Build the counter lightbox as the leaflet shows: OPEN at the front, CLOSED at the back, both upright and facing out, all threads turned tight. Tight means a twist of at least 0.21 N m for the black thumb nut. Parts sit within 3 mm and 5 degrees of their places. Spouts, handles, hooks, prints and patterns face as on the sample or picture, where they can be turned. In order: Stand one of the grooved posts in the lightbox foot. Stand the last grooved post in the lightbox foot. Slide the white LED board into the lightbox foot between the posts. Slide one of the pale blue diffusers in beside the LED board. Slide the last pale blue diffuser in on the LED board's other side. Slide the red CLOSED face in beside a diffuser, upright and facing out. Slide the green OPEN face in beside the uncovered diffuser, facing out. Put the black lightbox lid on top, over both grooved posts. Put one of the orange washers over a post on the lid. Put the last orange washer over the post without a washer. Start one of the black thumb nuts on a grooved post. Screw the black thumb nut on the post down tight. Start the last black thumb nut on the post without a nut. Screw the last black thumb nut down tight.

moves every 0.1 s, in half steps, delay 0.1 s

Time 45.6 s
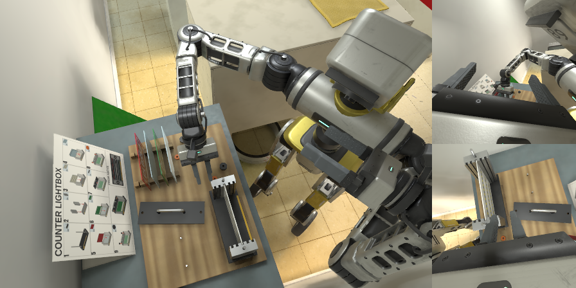C562 R486702323516581444404500473026e477656424 L543609308428506569561553559110e577677261

R423518580502500501500e536520559
R424520581
R425522579502500501500
R423524578
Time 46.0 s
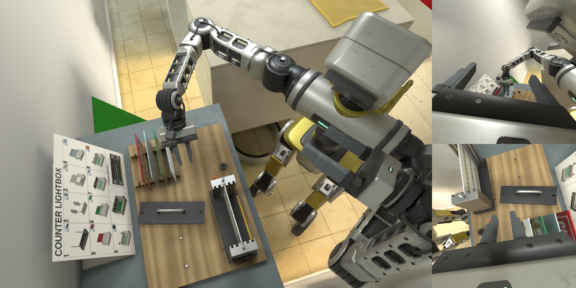C562 R467706342515582445404500473026e487660439 L543609308428506569561553559110e577677261

R426528577504500502500
R430530573
R440532564
R457530545
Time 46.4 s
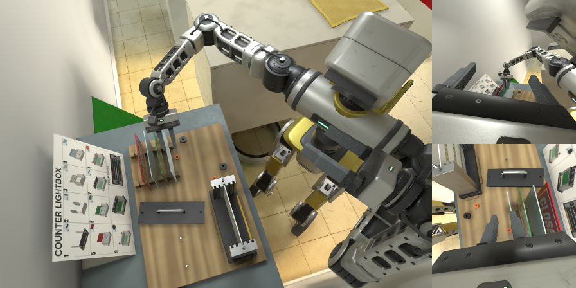C562 R454712356515583446404500473026e490661442 L543609308428506569561553559110e577677261

R476524525
R492514509
R499506502502500501500
hold
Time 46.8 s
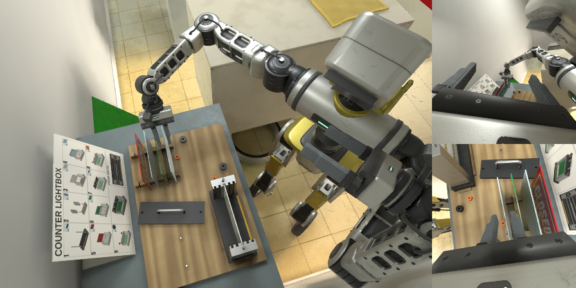C562 R450716361515583446404500473026e490661443 L543609308428506569561553559110e577677261

hold
R499504497
R500512496
R502522494
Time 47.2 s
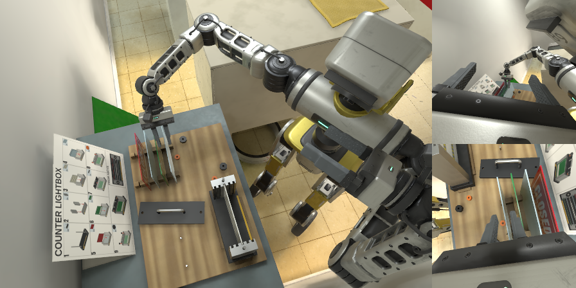C562 R450717360515583446404500473026e490661442 L543609308428506569561553559110e577677261

R501528492
R502530490
R501530492
R502522494
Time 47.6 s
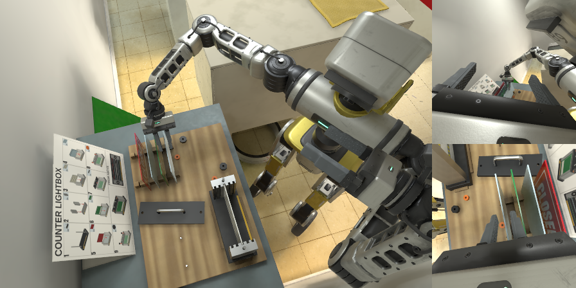C562 R450723359515583446404500473026e489661441 L543609308428506569561553559110e577677261

R501512498
hold
R500502500
R500500500500500500474
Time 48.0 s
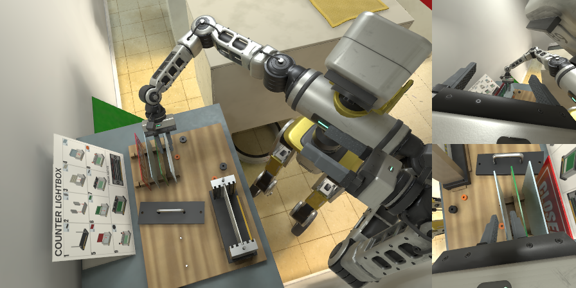C562 R450725358515583446404500473026e488661441 L543609308428506569561553559110e577677261

R500500500
hold
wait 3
R500488500
R500472500
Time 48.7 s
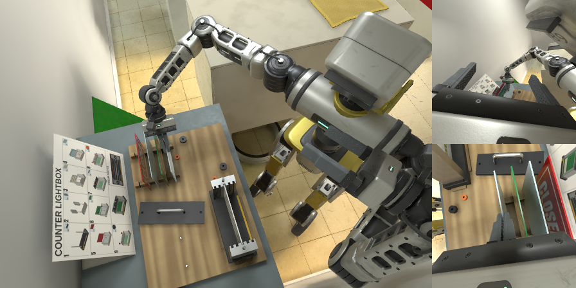C562 R450725358515583446404500473002e488661441 L543609308428506569561553559110e577677261

R501450498
R504430495
R516416483
R528410469
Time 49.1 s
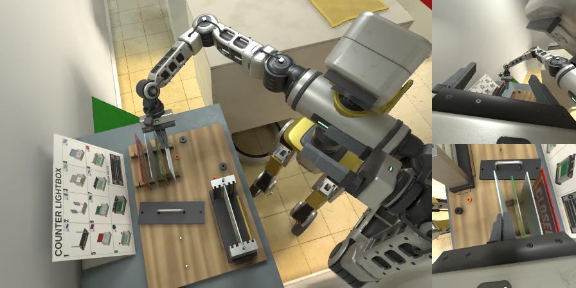C562 R451715358515583446404500473002e489661442 L543609308428506569561553559110e577677261

R542416453
R554428440
R562442431
R566450426
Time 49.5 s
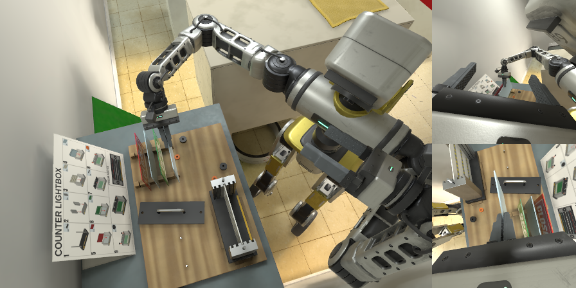C562 R459698349515583447404500473002e487660440 L543609308428506569561553559110e577677261

R567460424
R569464425e471484451
R570468423
R570470421
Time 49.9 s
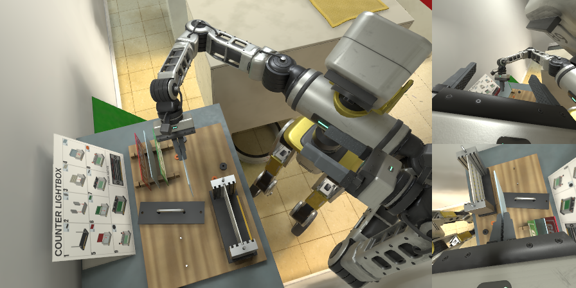C562 R473689333515583447404500473002e481658431 L543609308428506569561553559110e577677261

R571476419
R571478419
R573482420e476474414
R572486422e482470414
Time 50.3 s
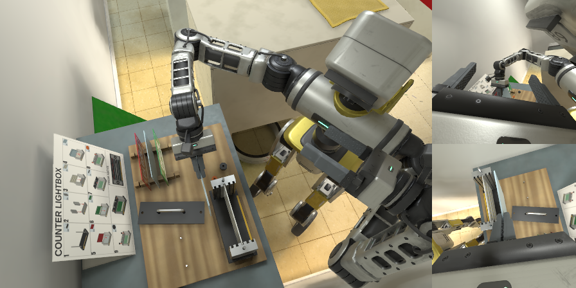C562 R488684316515583447404500473002e474654415 L543609308428506569561553559110e577677261

R566492426e488476410
R559498432e493480419
R542506453
R524512473
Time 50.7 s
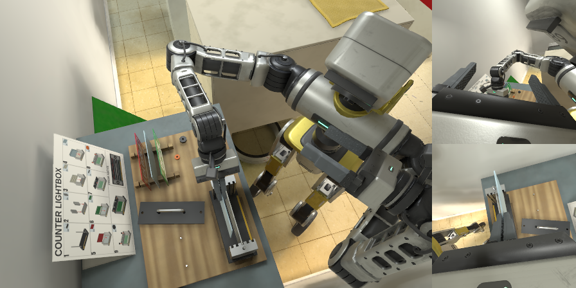C562 R504682299515583447404500473002e471648394 L543609308428506569561553559110e577677261

R510510491
hold
hold
hold
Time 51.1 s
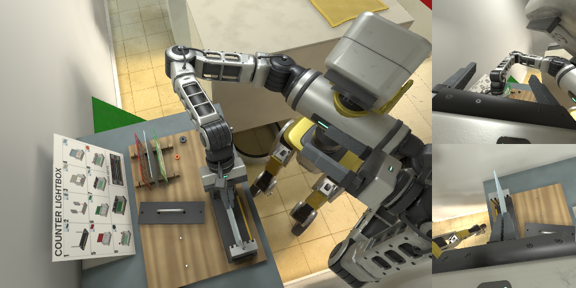C562 R506684297515583446404500473002e471648392 L543609308428506569561553559110e577677261

R498506499504498500500
R498512499506498500500
R500514500506500502500
R501510498
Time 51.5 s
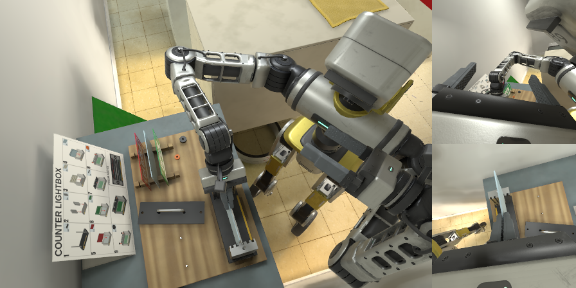C562 R506685296515585449404500472002e471648391 L543609308428506569561553559110e577677261

R502508494500500500500
R502506490
R500506494498500499500
R499508502496500498500
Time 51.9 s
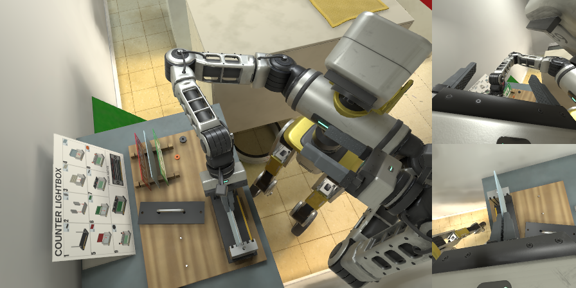C562 R506687295515585450404500472002e471649390 L543609308428506569561553559110e577677261

R498514506494500500500
R497516507494500498500
R500510506
hold
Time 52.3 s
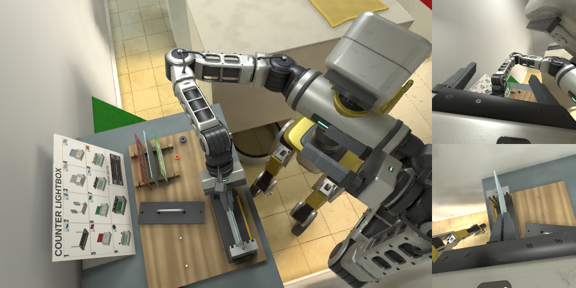C562 R506690296516583447404501472002e471651392 L543609308428506569561553559110e577677261

hold
hold
R500508500
R500522500
R500542500
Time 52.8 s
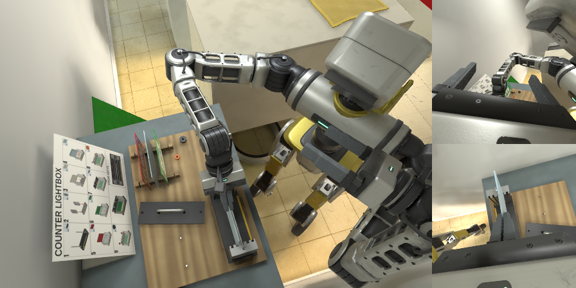C562 R506691297516583447404500472002e471651393 L543609308428506569561553559110e577677261

R500562500
R500582500
R499592502e499536497
R499586502e501530498
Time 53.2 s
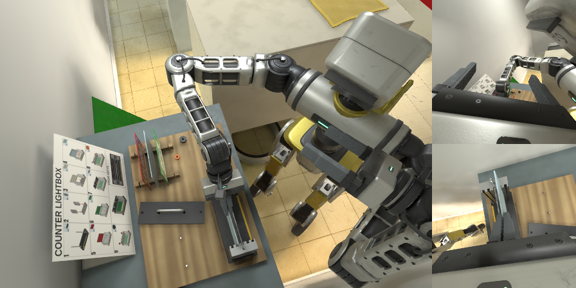C562 R506708297516583447404501472002e470659393 L543609308428506569561553559110e577677261

R500570500
R500546500
R500522500
hold
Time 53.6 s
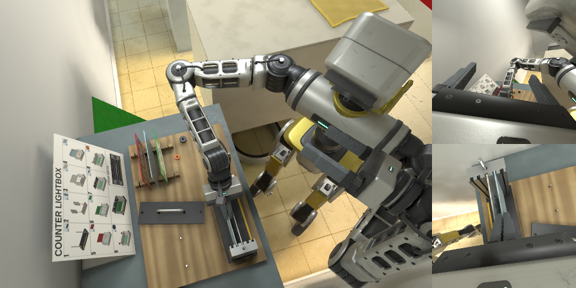C562 R506719297516583447404501473002e470663392 L543609308428506569561553559110e577677261

R500502500
R500500500
hold
R500500500500500500510
R500500500500500500506
hold
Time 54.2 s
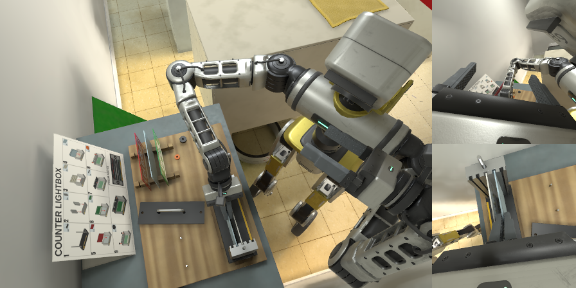C562 R506719297516583447404501473012e470663392 L543609308428506569561553559110e577677261

hold
hold
hold
R500488500
R500472500
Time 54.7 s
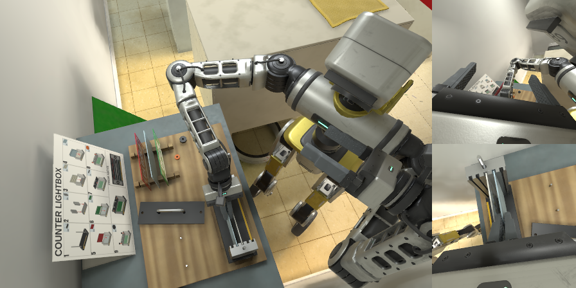C562 R506719297516583447404501473006e470663392 L543609308428506569561553559110e577677261

R500446500
R497430501500500500520
R488432508
R474448520
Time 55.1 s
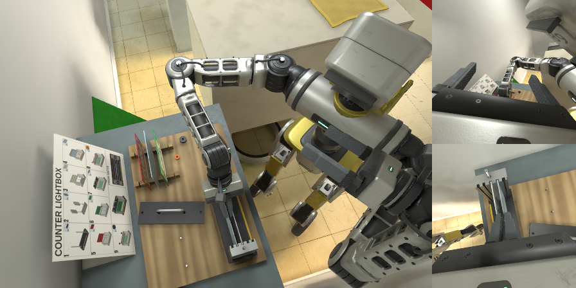C562 R506709297516583447404500472011e470659393 L543609308428506569561553559110e577677261

R451466540
R430480557e510492580
R419494568
R417502567
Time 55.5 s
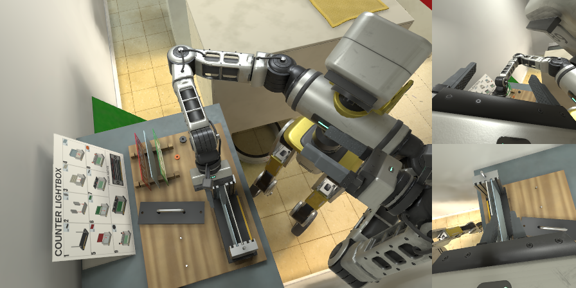C562 R494701306516583446404500473026e472657409 L543609308428506569561553559110e577677261

R417508567500500500500
R415510566
R417512567
R419514568
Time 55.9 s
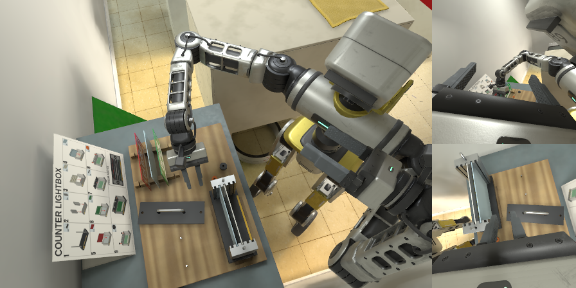C562 R476702321516583446404501473026e477659423 L543609308428506569561553559110e577677261

R417516567
R417518567499500502500
R417520567
R417520567
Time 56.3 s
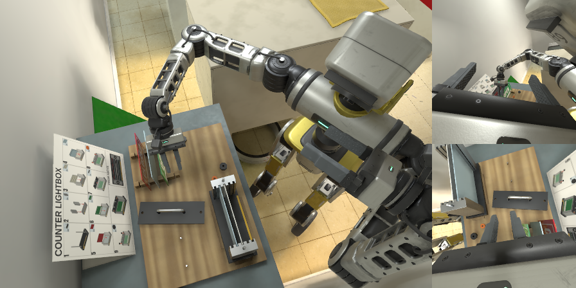C562 R461705333516582446404500473026e480660429 L543609308428506569561553559110e577677261

R418522565
R421524564500500500500
R427528560
R436530553
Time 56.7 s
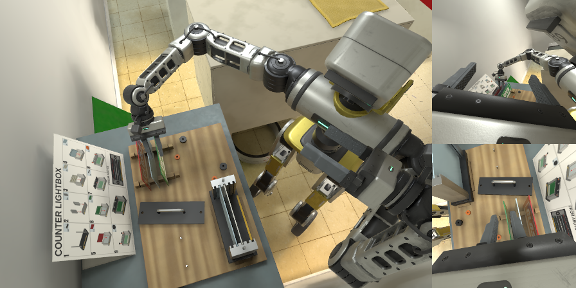C562 R443710347516582445404500473026e482661432 L543609308428506569561553559110e577677261

R455528535
R474524520
R491514507
hold
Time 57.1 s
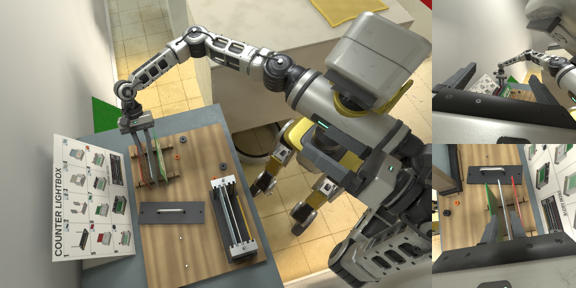C562 R433715356516582445404500472026e481663430 L543609308428506569561553559110e577677261

hold
R501504498
R502510496
R502522494
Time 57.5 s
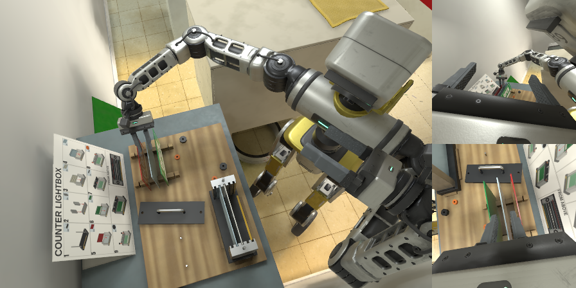C562 R433717356516582445404500473026e481663430 L543609308428506569561553559110e577677261

R503530493e495498496
R503532493
R503526493
R502522494
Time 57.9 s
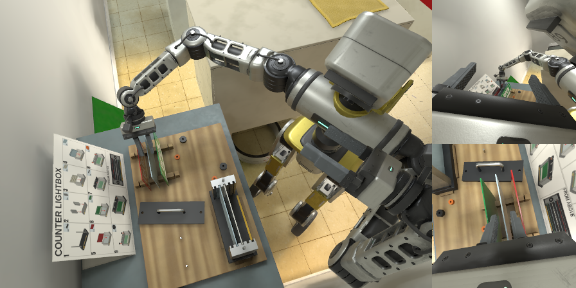C562 R434723354516582445404500473026e480663429 L543609308428506569561553559110e577677261

R500514496
R501506498
hold
hold
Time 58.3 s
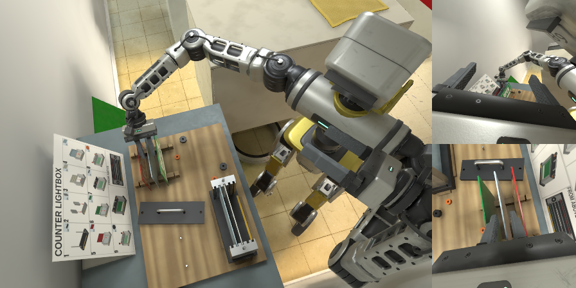C562 R434725353516582446404500472026e480664428 L543609308428506569561553559110e577677261

R500500500500500500474
hold
hold
hold
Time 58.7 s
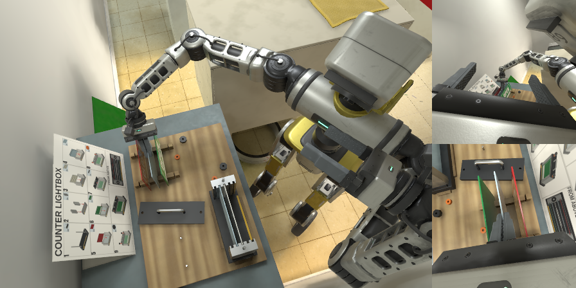C562 R434725353516582445404500473002e480664428 L543609308428506569561553559110e577677261

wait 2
R500486500
R500470500
R500448500
R500428500
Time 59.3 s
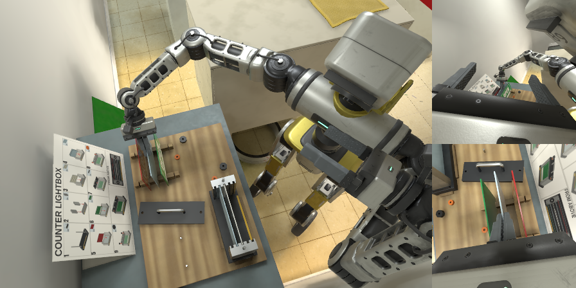C562 R434721354516583446404500473002e480663429 L543609308428506569561553559110e577677261

R500406500
R503394497
R518392488
R534398477
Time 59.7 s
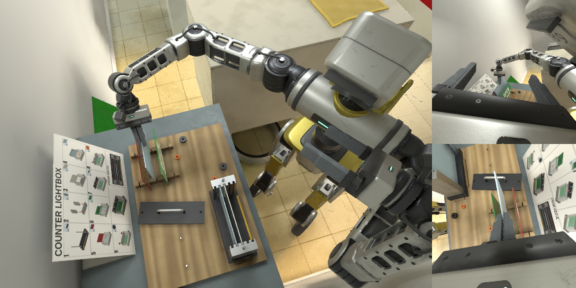C562 R434701353515583446404500473002e481660430 L543609308428506569561553559110e577677261

R550410465
R564422456
R574434449
R579442447
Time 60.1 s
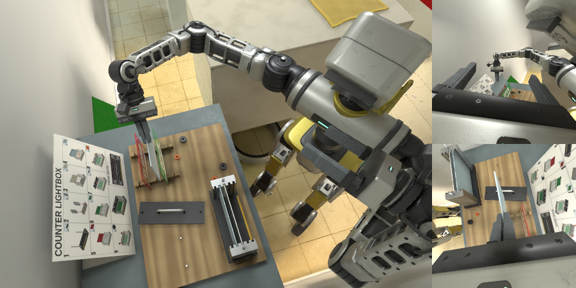C562 R446683345515583446404500473002e480657430 L543609308428506569561553559110e577677261

R582450444e495482487
R583454442
R586460441
R589466440
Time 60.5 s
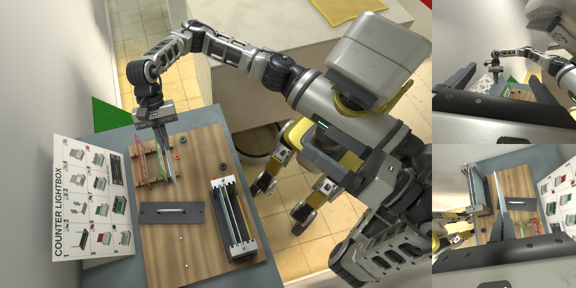C562 R463672333515583446404500473002e479654427 L543609308428506569561553559110e577677261

R589470438
R589474438
R591480439e487468449
R591486439
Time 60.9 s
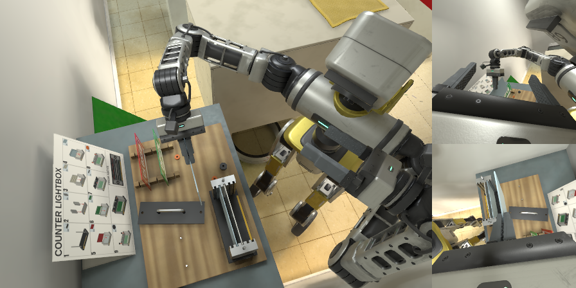C562 R483666320515583446404500473002e475650418 L543609308428506569561553559110e577677261

R591494439
R592506437
R587524439
R580544445
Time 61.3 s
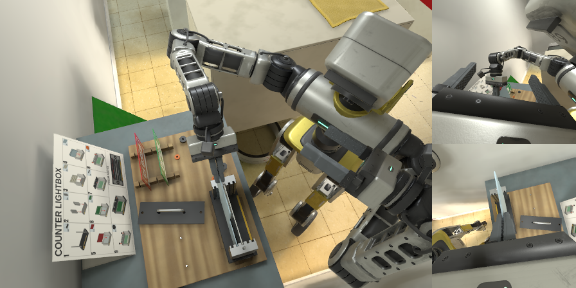C562 R502666307515583446404500473002e473644404 L543609308428506569561553559110e577677261

R560564460
R540574473
R521562487e495516485
R506542496e499506497
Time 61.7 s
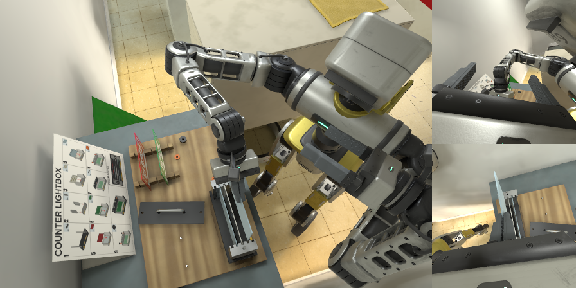C562 R514680299516582446404500472002e472645392 L543609308428506569561553559110e577677261

R502520501e499504502
hold
hold
hold
R498506499504500502500
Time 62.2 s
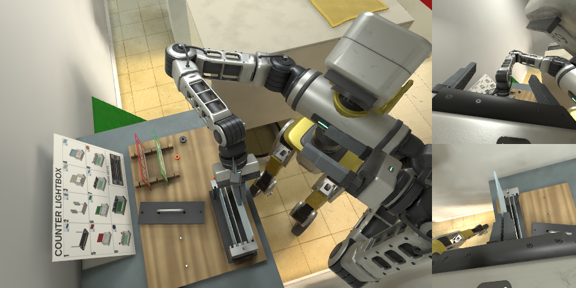C562 R514684299516582446404500473002e472646392 L543609308428506569561553559110e577677261

R496512498507500503500
R498514499
R500510500
R502508496
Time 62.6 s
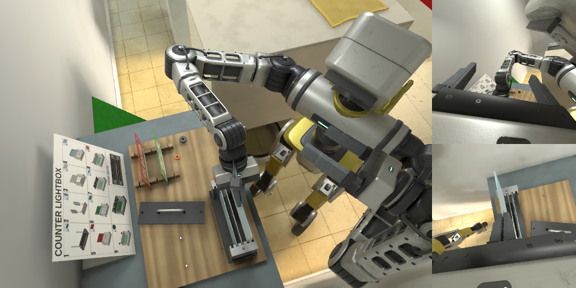C562 R514686298514584448404500472002e472646390 L543609308428506569561553559110e577677261

R501506492
R500508494498500499500
R500510500496500498500
R500512506494500498500
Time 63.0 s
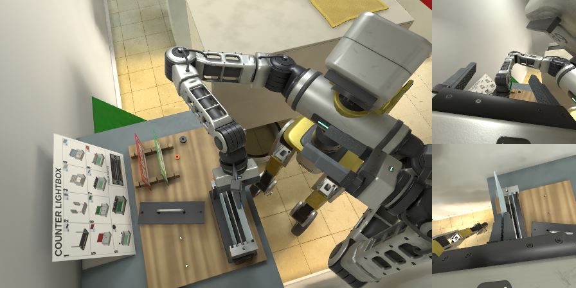C562 R514688298515584448404500472002e472647389 L543609308428506569561553559110e577677261

R499514508
R498510506498500499500
hold
hold
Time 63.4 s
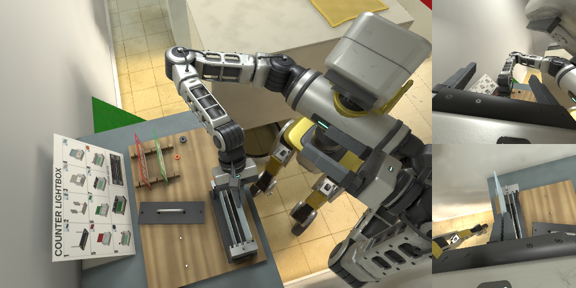C562 R514690299516583446404500472002e471649392 L543609308428506569561553559110e577677261

hold
R500508500
R500520500
R500542500
R500562500
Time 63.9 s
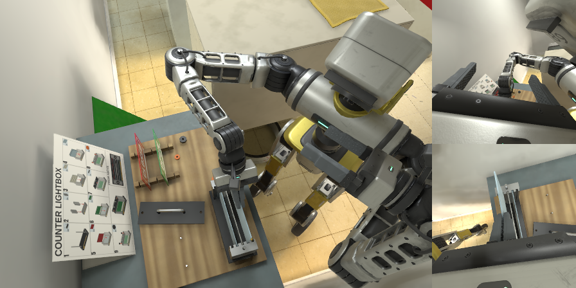C562 R514693299516583446404500472002e471650392 L543609308428506569561553559110e577677261

R499582502
R499592502e497540497
R499586502e498536495
R500570500e500528494
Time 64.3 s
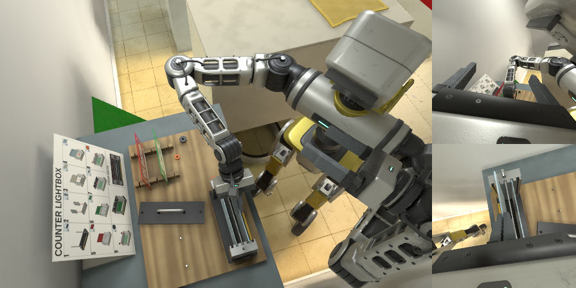C562 R514711299516583446404500472002e470657391 L543608308428506569561553559110e577677261

R500546500
R500522500
R500508500
hold
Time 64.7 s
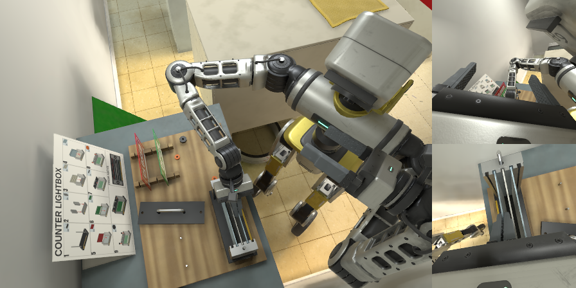C562 R514719299516583446404500472002e470662391 L543609308428506569561553559110e577677261

hold
R500500500500500500510
R500500500500500500506
hold
hold
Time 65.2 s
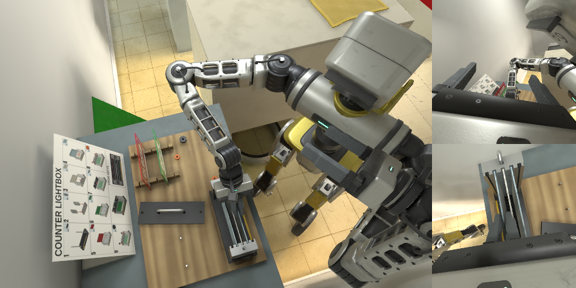C562 R514719299516582446404500472006e470662391 L543609308428506569561553559110e577677261

hold
hold
hold
R500476500
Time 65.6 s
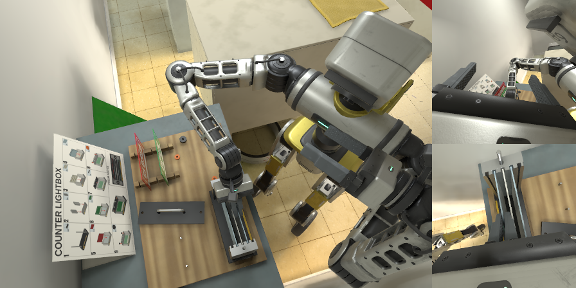C562 R514719299516582446404500472006e470662391 L543609308428506569561553559110e577677261

R500448500
R497422501500504500500
R495412502500510500520
R487426505500520500500e502458510
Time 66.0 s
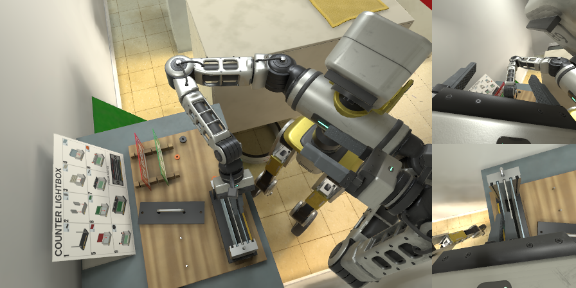C562 R513705299514582445403500476018e470656392 L543609308428506569561553559110e577677261

R476448510500532500500
R469464513500538500500
R463472517500538500500
R457480519500538500500
